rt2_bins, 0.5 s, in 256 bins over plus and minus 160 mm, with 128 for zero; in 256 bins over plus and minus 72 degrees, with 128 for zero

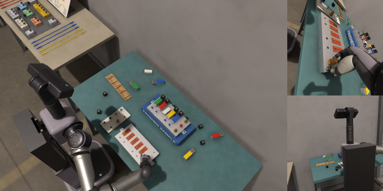R 315 -399 899, -1 0 -100, 60 80 -1, 15, tips 12 20 104, 13 59 106, 5 36 63, -9 34 56. Base. Camera 65 -663 2323, 33 39 -86, 81 -59 4

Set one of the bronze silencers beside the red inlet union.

0 128 128 128 128 128 232 208 128 128 128 128 128 128 128 128 128 128 128 128 128 128 128
